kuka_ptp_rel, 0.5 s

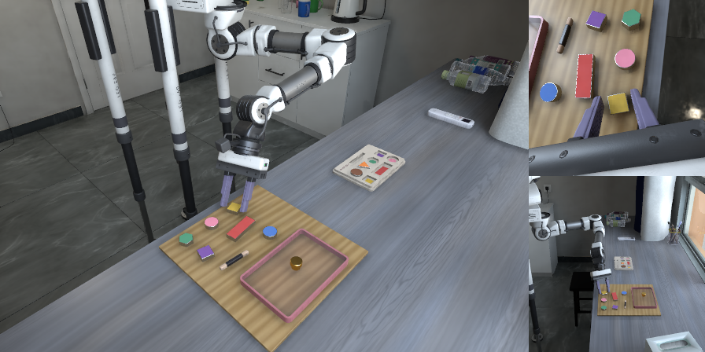R joints -5 94 99 117 106 51 -29, 506 -470 809, 2 -55 -84, -100 -1 -1, 41. Torso joints 554. Base. Camera 838 -1024 1362, -34 73 -59, 91 42 0

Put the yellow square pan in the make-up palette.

PTP_REL {A1 -0.13, A2 -0.12, A3 0.05, A4 0.10, A5 0.23, A6 -0.31, A7 0.31}
GRIP(22.4)
